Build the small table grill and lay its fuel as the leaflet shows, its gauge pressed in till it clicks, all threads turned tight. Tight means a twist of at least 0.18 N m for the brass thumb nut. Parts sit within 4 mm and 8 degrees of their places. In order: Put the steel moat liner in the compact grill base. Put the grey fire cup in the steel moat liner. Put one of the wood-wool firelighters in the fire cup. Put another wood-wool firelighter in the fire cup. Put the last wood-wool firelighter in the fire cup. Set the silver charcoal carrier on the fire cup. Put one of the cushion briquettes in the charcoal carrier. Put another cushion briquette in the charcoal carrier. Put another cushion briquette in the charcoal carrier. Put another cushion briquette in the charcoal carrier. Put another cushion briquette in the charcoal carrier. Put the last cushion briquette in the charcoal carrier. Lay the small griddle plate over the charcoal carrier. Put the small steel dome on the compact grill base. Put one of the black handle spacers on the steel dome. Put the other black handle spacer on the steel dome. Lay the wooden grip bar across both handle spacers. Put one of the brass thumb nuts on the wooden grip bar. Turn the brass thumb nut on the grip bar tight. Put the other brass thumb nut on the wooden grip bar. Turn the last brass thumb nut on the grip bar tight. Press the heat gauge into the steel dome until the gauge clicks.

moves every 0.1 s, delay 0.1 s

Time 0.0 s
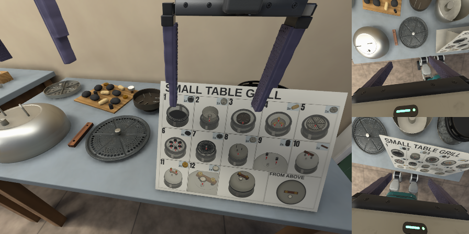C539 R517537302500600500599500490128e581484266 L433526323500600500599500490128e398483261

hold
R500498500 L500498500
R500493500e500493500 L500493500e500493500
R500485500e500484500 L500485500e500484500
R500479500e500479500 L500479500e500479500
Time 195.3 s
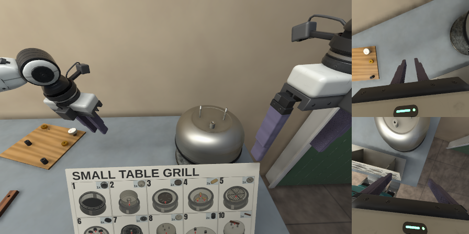C539 R558563297500600500599500516128e619505254 L430596344506596527598500480029e376530272

L441524496
L441524496
L441525496500500501500
L441525496500501501500
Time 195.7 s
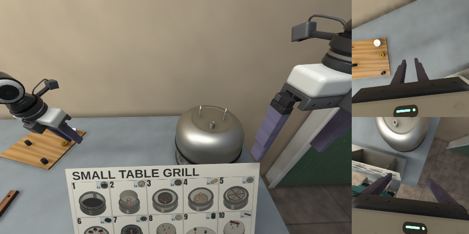C539 R558563297500600500599500516128e619505254 L404607342507596527598499479029e368537258

L442524496
L442523496
L445523496
L450521497
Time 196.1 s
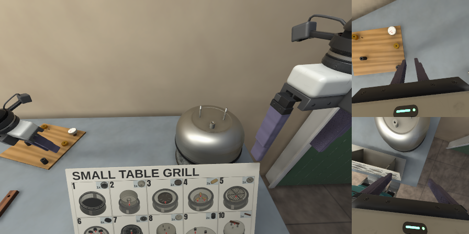C539 R558563297500600500599500516128e619505254 L378618341507596527598500478029e365540249

L464517498500501501500
L478513499
L490507500
hold
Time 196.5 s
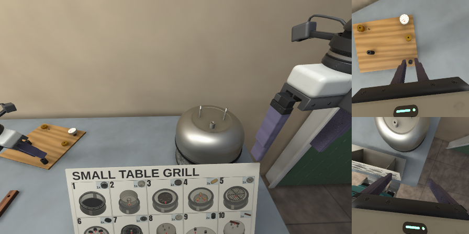C539 R558563297500600500599500516128e619505254 L364625340506596527597500477029e365541249

hold
L501501500
L501507500
L501515499
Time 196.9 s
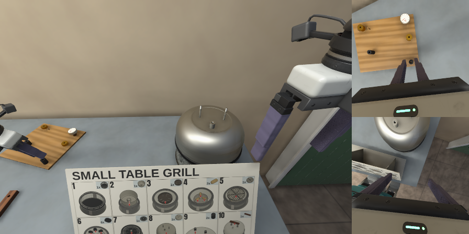C539 R558563297500600500599500516128e619505254 L364625340506596527597500477029e365541249

L501521499
L501522500
L500515500
L500507500
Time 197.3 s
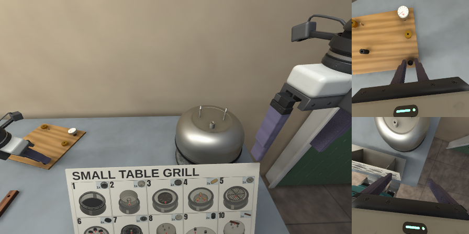C539 R558563297500600500599500516128e619505254 L365634339506596527597500477029e365542251

hold
hold
L500500500500500500481
hold
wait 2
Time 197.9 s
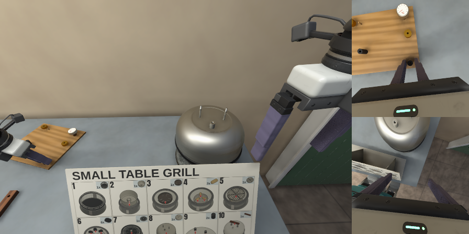C539 R558563297500600500599500516128e619505254 L365635340506596527597500477029e366543251

hold
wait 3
L502489500
L506478500
L522471502
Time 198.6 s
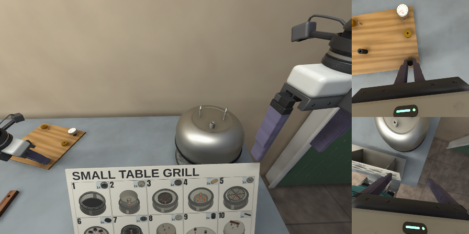C539 R558563297500600500599500516128e619505254 L365633339506596527597500477017e366542251

L539471503
L552472505
L559473505
L561473505499499499500
